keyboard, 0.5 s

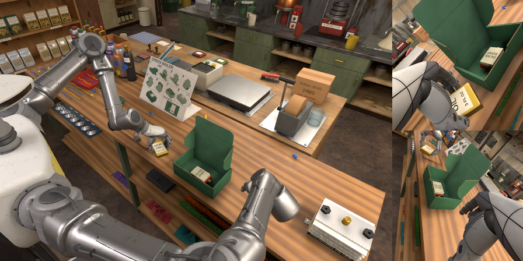R 193 764 477, -2 100 9, -19 -9 98, 74, tips 9 -10 133, 16 112 134, 6 47 80, -11 43 71. L -167 807 799, 0 100 0, -90 -1 -43, 51, tips 13 -16 134, 25 -83 136, 7 -83 136, -11 -83 132. Base. Camera 935, 0 65 76, 100 0 0

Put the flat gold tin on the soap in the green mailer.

R> x1 L> d91 s77 q17 x15
